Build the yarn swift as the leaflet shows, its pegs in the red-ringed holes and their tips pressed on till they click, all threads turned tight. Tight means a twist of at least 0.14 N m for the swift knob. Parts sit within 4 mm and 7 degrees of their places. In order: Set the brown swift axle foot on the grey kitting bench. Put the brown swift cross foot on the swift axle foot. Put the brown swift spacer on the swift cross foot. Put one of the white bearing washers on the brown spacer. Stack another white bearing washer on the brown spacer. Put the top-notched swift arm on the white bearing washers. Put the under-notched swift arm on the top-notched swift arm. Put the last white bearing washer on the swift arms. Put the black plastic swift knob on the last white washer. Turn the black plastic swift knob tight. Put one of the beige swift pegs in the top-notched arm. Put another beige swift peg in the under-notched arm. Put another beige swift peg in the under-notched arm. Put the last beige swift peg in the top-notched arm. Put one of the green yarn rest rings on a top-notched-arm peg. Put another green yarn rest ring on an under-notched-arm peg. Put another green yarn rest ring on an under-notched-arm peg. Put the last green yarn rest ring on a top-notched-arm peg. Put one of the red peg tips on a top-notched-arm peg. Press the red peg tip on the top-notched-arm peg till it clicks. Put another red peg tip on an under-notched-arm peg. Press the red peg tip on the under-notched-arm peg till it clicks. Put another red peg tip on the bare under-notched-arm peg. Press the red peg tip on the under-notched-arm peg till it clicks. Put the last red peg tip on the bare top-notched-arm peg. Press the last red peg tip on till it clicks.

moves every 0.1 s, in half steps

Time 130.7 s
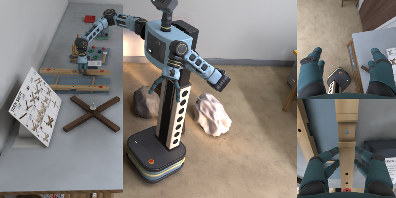C538 R401774679500600500491500600028t519479630i519523631m481523631r481478631e445693737 L534689505479588456402484513112t519566631i519434631m481434631r481566631e604688541

R578402465500482500500
R603430451500476500500
R618454442500472500500
R625474435500468500500e490488488 Le500500500
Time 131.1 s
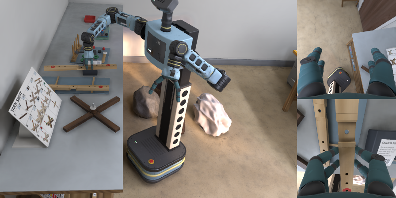C538 R416761672500600500479500598028t519479630i519523631m481523631r481478631e448692740 L534689505479588456402484513112t519566631i519434631m481434631r481566631e604688541

R626484429500466500500
R618488417500464500500
R605490403500464500500i500449460
R582490386500462498500
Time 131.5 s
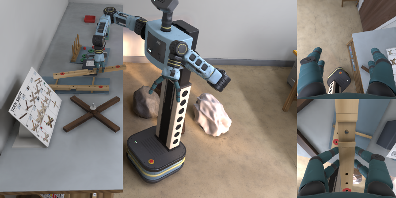C538 R435759658499600500461499592028t519479630i519523631m481523631r481478631e443690733 L534689505480588456402484513112t519566631i519434631m481434631r481566631e604688541

R560492371498462498500e445482367
R532492361498462500500e453484356
R510490357498464500500e466488353
R492490356498464500500e479494357
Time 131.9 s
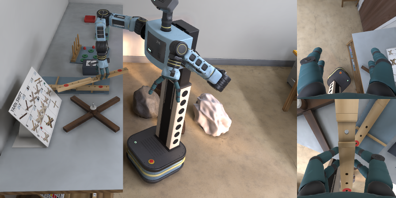C538 R441758636500600501442499581028t519479630i519523631m481523631r481478631e434687710 L534689505480588456402484513112t519566631i519434631m481434631r481566631e604687541

R483492358498466500500e493496362
R477494361496468501500
R477500369496472501500
R483518401496478501500
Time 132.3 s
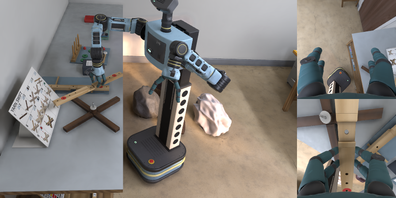C538 R437757613501600501428500569028t519479630i519523631m481523631r481478631e434687688 L534689505479588456402484513112t519566631i519434631m481434631r481566631e604688541

R490536437496486501500
R496534471
hold
R500506500498498502500
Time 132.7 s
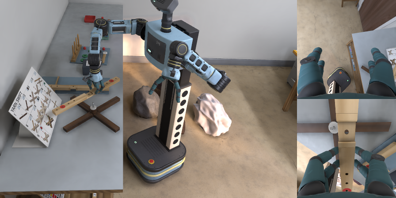C538 R436762605501600500424500565028t519479630i519523631m481523631r481478631e435690680 L534689505479588457402484513112t519566631i519434631m481434631r481566631e604688541

hold
hold
hold
R515504487497500504500
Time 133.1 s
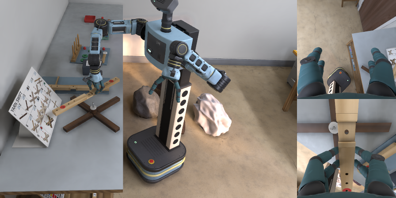C538 R436763605501600500423500564028t519479630i519523631m481523631r481478631e435690680 L534689505479588457402484513112t519566631i519434631m481434631r481566631e604688541

R530510471
R541514459497502504500
R541514459
R530514471
